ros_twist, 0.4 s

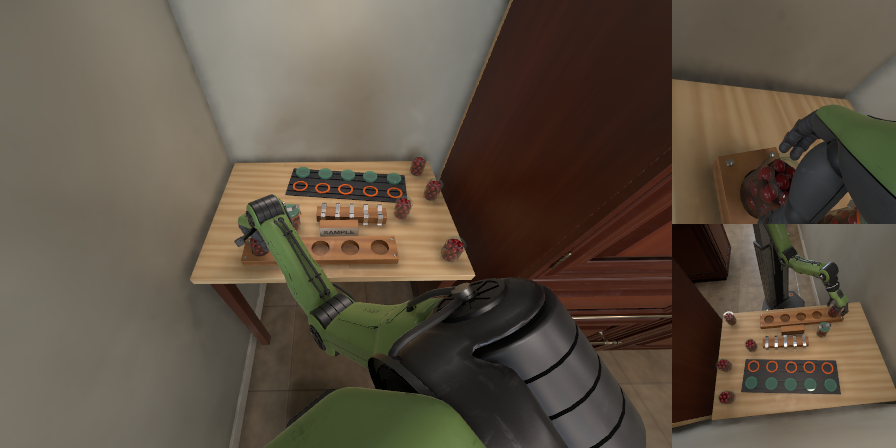R 619 -101 78, -1 -3 -100, 98 19 -1, 71, tips 15 4 125, 24 90 126, 6 90 125, -10 40 65. Base. Camera 113 -44 698, 52 -36 -77, -57 -82 0

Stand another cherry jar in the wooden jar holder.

twist: {linear: {x: 0.001, y: 0.001, z: 0.109}, angular: {x: 0.00, y: 0.00, z: 0.02}}
gripper: {position: 0.085}
thumb: {thumb_x: 0.000, thumb_y: 0.000, thumb_z: 0.000}
index: {index_x: 0.000, index_y: 0.000, index_z: 0.000}
middle: {middle_x: 0.000, middle_y: 0.000, middle_z: 0.000}
ring: {ring_x: 0.000, ring_y: 0.000, ring_z: 0.000}
cmd_vel: {linear: {x: 0.000, y: 0.000}, angular: {z: 0.000}}
